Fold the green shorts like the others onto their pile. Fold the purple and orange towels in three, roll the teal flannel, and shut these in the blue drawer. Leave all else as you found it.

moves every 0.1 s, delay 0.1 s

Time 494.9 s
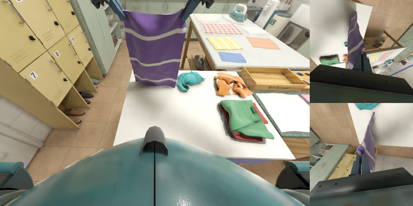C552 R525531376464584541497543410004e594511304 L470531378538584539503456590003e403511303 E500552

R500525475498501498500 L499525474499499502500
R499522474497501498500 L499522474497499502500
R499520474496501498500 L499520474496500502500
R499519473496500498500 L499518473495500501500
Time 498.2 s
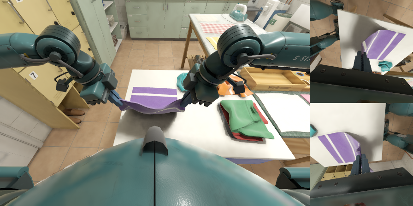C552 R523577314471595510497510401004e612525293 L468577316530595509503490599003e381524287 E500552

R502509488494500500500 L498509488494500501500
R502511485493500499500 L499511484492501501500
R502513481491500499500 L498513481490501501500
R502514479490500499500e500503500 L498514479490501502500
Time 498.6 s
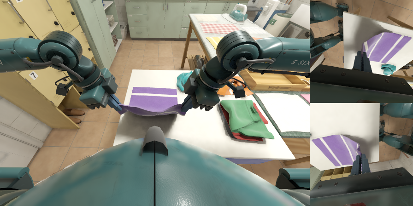C552 R524580310471596503497503400004e613526293 L468580312529596502503497600003e380526287 E500552

R502515479490500500500 L498515478490500502500
R501516479490500499500 L498515479489500502500
R501516479489499499500 L498516479489500502500
R500516479489499499500 L498516480489500502500
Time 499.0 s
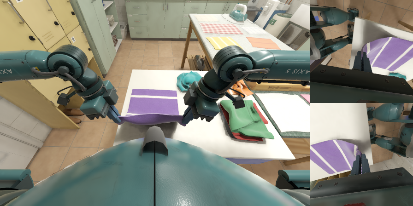C552 R525586301472596490496489401004e613529293 L467586303527596488504512599003e381528288 E500552

R500515481490500499500 L498514481490500502500
R500513483491500499500 L499512483491500501500e501502502
R500510487493500499500 L499510487493501501500e501503502
R500507491495500499500 L500507491495501501500e500503502
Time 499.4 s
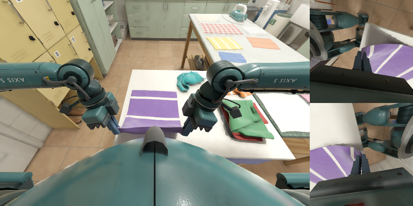C552 R525593293474594476497475403004e612533294 L466592295524593474503526596003e381531289 E500552

R500504495 L500504495
R500501499499500500500
hold
hold
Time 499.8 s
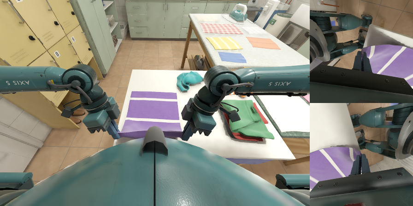C552 R525594291474593472497470405004e612534295 L466594293523592470504530595003e382532290 E500552

hold
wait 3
R500502503498500500500 L500502503498500500500
R500504506496500500500 L500505506497499500500
R500507509494500501500 L500508510495499500500
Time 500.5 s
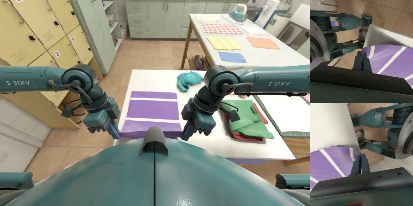C552 R525594291474592472497470405004e612534295 L466594293523592469504531595003e382532290 E500552

R501508512493500501500 L500509513493500500500
R501509515491500501500 L501510515491500500500
R500510517491500500500 L501510517491500500500
R500510518492500500500 L501510519492500501500
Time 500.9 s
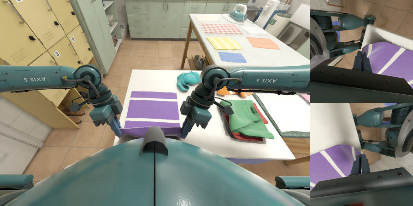C552 R525598296473589462497460408004e610537296 L466598298524589461503540592003e385535293 E500552

R500509518493500500500 L500509519494501501500
R500507519493500500500 L501508520494501501500
R500507519494500499500 L501507520494501501500
R500507519494500499500e487503510 L501507521494501501500
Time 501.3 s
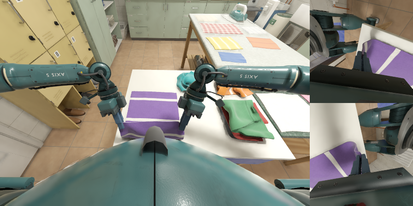C552 R525602304474584453497450413004e606541300 L467602306522585452503549587003e390538298 E500552

R500507519494500500500e488502509 L501508520494501501500
R500507519494500500500 L501508520494501501500
R501509518494501499500 L501509520494501501500
R501510517494500499500 L501510519494501501500
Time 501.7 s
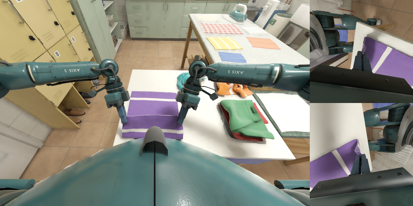C552 R525605312475580446497443418004e600542304 L467605315520580444504557582003e397541303 E500552

R500511517495500500500 L501511518495501501500
R500512517496500500500 L501513518497501501500
R500513517497500500500 L501514517497501501500
R500514516497500500500 L501514517497501501500
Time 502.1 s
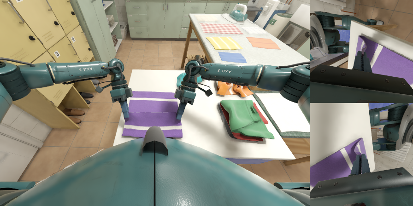C552 R526609319475576440496437422004e594546307 L467610322518576438504563578003e405545308 E500552

R500515516497500500500 L500515516497501501500
R500515514497500499500 L500515515497501501500
R500514512497500499500 L501514512497500501500
R500511509 L501511510498500500500
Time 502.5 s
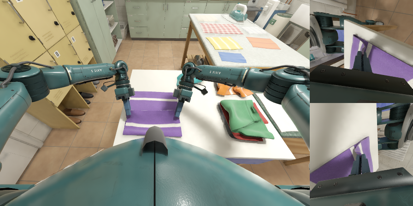C552 R526615325475573436496434425004e587550310 L467616329516573434504566575003e414549311 E500552

R500508507499500500500 L500508507499500500500
L500504503
L500502501
hold
